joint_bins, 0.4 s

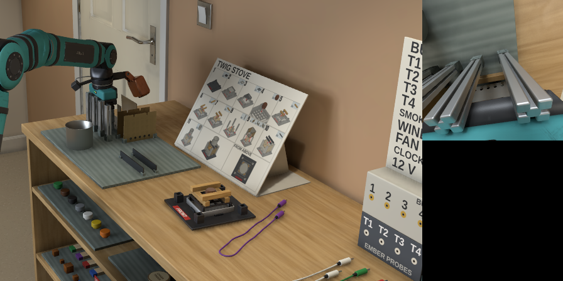R joints -19 17 89 -1 73 39, 784 244 27, 3 -1 -100, 33 94 0, 90. Base. Camera -669 -1296 795, 74 56 -36, 62 -79 4

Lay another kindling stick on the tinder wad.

128 128 128 128 129 126 158 128 128 128
